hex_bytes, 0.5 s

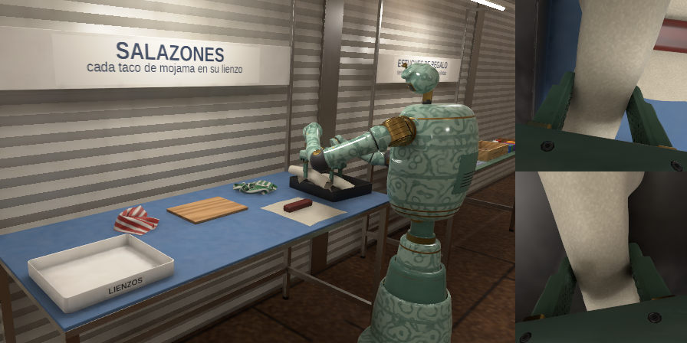R 437 597 2257, 0 100 0, 80 0 60, 50. L 267 505 2024, -1 100 0, -79 0 -61, 50. Base. Camera 643, 1 24 97, 100 -2 0

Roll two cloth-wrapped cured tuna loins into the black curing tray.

8008CB8B77FB7F880194F80080080080080080094F800800800
